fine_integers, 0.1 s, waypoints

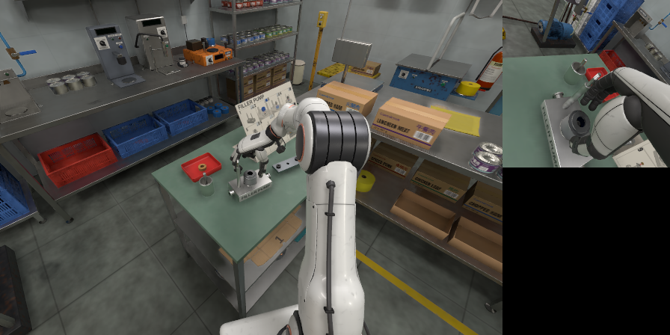R 688 -6 107, 1 2 -100, 42 91 2, 69, tips 21 21 177, 34 112 179, 8 112 178, -14 58 88, -31 56 80. Base. Head -13 42. Camera 24 138 743, 72 -16 -67, -22 -98 0
68838,-647,10731,6818,30651,377,6918,2139,2112,17677,3361,11157,17857,835,11164,17848,-1402,5829,8849,-3091,5577,7958,0,0,0,-2214,7365

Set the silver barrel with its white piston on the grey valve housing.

68864,-567,18084,6831,30659,372,6951,2159,2103,17680,3358,11167,17854,829,11229,17841,-1402,5833,9238,-2991,5582,8165,7,-12,4,-2345,7362
